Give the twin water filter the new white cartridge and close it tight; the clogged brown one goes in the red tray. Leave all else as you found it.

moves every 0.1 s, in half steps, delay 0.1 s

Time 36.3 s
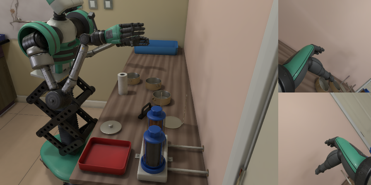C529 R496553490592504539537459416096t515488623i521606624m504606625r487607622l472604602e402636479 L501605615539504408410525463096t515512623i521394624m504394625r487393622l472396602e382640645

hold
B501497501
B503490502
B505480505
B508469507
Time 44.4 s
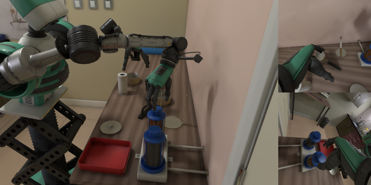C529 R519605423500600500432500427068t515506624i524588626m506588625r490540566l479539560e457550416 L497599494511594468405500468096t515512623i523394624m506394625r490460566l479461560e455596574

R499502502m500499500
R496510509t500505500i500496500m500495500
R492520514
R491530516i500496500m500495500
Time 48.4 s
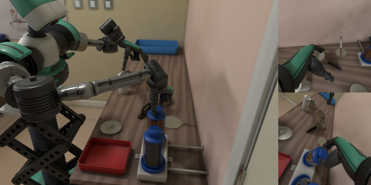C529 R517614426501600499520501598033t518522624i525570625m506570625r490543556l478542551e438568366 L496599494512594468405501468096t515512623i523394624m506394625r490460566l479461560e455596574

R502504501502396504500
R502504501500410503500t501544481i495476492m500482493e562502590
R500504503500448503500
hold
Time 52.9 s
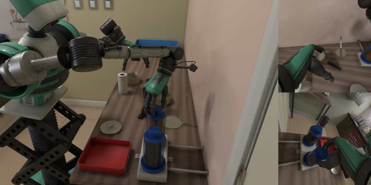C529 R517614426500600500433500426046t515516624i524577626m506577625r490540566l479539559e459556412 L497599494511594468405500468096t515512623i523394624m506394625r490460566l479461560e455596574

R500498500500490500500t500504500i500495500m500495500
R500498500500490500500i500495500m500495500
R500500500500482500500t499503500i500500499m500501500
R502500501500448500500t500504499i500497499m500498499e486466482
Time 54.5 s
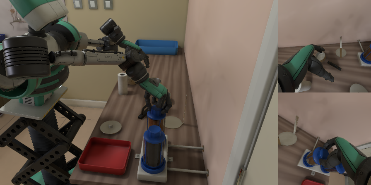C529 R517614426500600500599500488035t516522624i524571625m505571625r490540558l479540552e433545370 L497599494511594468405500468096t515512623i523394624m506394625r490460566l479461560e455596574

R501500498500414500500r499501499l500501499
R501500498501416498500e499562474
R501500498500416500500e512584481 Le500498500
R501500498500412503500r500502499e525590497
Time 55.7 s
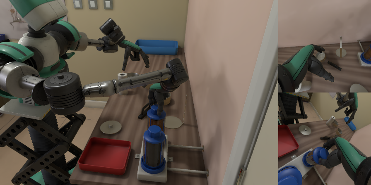C529 R517613426501600501465500594034t517522624i524572625m505572625r490543556l478542551e451572382 L496599494512594468405501468096t515512623i523394624m506394625r490460566l479461560e456596574

R498502499499496502500
hold
hold
R500502500499504502500t499514497i499492499m501492498
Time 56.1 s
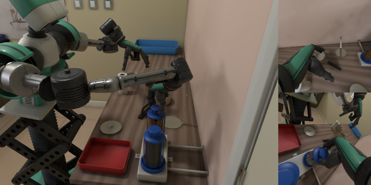C529 R517613426501600501451500587034t516522624i524572625m505572625r490543556l478542551e453571385 L496599494512594468405501468096t515512623i523394624m506394625r490460566l479461560e456596574

R500502500499508502500t500503500i500498500m500498500
R500500500500510500500t500499500i500501500m500501500
R501500498500516500500i500502500m499501500
R501500498500548500500t501499500i500502500m500502500
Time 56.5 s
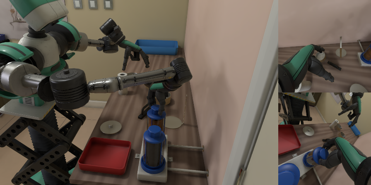C529 R517613426500600500456500590037t515521624i525573626m506573626r490543556l478542551e452571383 L496599494511594468405500468096t515512623i523394624m506394625r490460566l479461560e456596574

R503500500500584500500t501498500i500502500m500502500e447494425
R500498500500602500500t500493500i499506500m500506500r500499502l500499501
R497496500501606498500i499506500r500496503l501498505
R499496502501604498500t499496500m501503500r500499505l500499504e433476442
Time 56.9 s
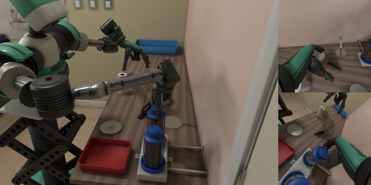C529 R517613425500600499507501600044t516518624i525577626m506577626r490543556l478541551e443570370 L497599494511594468405500468096t515512623i523394624m506394625r490460566l479461560e456596574

R498496503501600498500i500501500r500499503l501498504
R498496503502594497500r500501505l501499504e461462475
R499496504502590497500l501499504
R500498503503588500500r500501503
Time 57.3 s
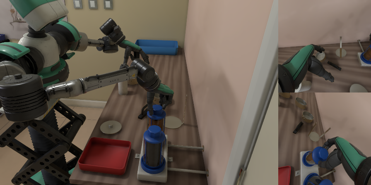C529 R517613426500600499573501568051t515514624i524580626m506580626r490541561l479539556e431564361 L496599494511594468405500468096t515512623i523394624m506394625r490460566l479461560e456596574

R500496503502588501500r500500502 L500496500500498500500
R499498502500592500500l500500501e522466527
R500498500500600500500r500499501 L500500500500500500500
R502498501500604500500r500499501e549464557
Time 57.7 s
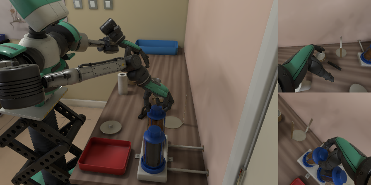C529 R517613426500600500600500508051t515514624i524580626m506580626r490541565l479539559e432557364 L496599493511594468406500467096t515512623i523394624m506394625r490460566l479461560e456596574

R502504501499606502500
R504500501499606502500e561480579
R502500501499606502500
R499500502499606502500e554500584
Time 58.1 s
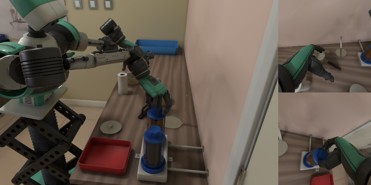C529 R517613426500600501582500443051t515514624i524580626m506580626r490540566l479539560e443551377 L496599494511594468406500467096t515512623i523394624m506394625r490460566l479461560e456596574

R498500503499606502500
R499502502499606502500e542506587
R497504500500606503500e532496590
R499500502500606500500
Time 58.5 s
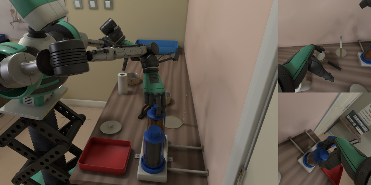C529 R517613426501600500518500402051t515514624i524580626m506580626r490540566l479539560e453552395 L496599494511594468406500467096t515512623i523394624m506394625r490460566l479461560e456596574

R499500502500604500500e529530572
R497504500500590500500e519518564
R500500500500552500500
hold
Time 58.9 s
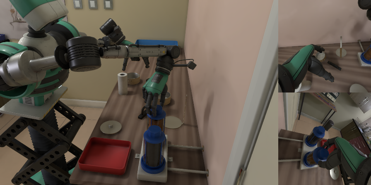C529 R517614426500600500443500418051t515514624i524580626m506580626r490540566l479539560e458555411 L496599494511594468406500467096t515512623i523394624m506394625r490460566l479461560e456596574

hold
hold
hold
R500500500500496500500t500501500i500498500m500498500
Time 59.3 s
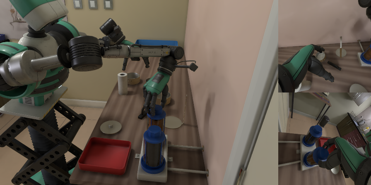C529 R517614426500600500432500427051t515514624i524580626m506580626r490540566l479539560e459556412 L496599493511594468406500467096t515512623i523394624m506394625r490460566l479461560e456596574

R500500500500492500500t500505500i500495500m500494500
R500498500500490500500i500495500
R498498499500490500500t500505500i500494500m500494500
R498498499500492500500t500504500i500494500m500499500
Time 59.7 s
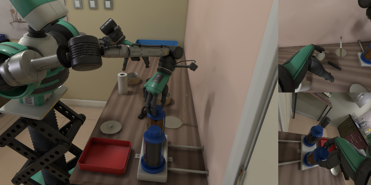C529 R517614426500600500436500424044t515517624i524576626m506575626r490540566l479539560e458555412 L497599494511594468406500467096t515512623i523394624m506394625r490460566l479461560e456596574

R500500500500492500500t500504500i500494500
R502500501500490500500t500499500i500497500
R502500501500484500500t500510498i499494498m500492497r500500499l500501499
R500500500500452500500t501521495i498488497m499486496r500500497l501500497e487470480
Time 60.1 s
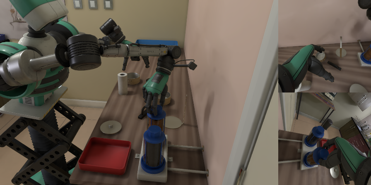C529 R517614426500600500441500419039t515520624i524572626m506574626r490540566l479539560e458554410 L497599493511594468406500467096t515512623i523394624m506394625r490460566l479461560e456596574

R500498500500416500500t502530490i498483495m499483494l501500497
R500496500500400500500t503529491r500500497l501500497e467448447
R500496500500396500500t502527492i498485496m500486495r500500497l501500497
R500498500500396500500t502530491i498484496m500484495r500500497
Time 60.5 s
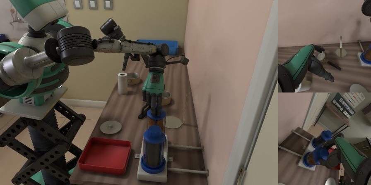C529 R517614426500600500480500402034t515522624i524571625m505572625r490540563l479539557e453546403 L497599494511594468406500467096t515512623i523394624m506394625r490460566l479461560e456596574

R500498500500398500500m500485495r500500497l500500498e454474428 L500500500
R500498500500398500500t502530490r500500497l500500498
R500498500500398500500l500501498
R500498500500398500500e448508420
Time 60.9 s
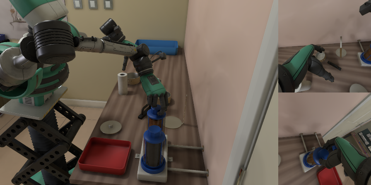C529 R517614426500600500563500422034t515522624i524570625m505571625r491540559l479539554e444541387 L496599494511594468406500467096t515512623i523394624m506394625r490460566l479461560e456596574

R498498499500398500500r499501499l500501499
R500498497500398500500
R500498497500400500500e459540439
R500498497500406500500r500501499l500501499
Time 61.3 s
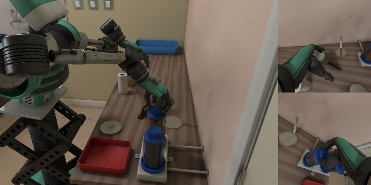C529 R517614426500600500599500488034t516522624i524570625m505571625r490540558l479540552e433545370 L497599494511594468406500467096t515512623i523394624m506394625r490460566l479461560e456596574

R502498497500412500500
R502500497502414501500e502568474
R502500497502416501500t500530490r500502499e513584482 Le500498500
R504500495502414501500
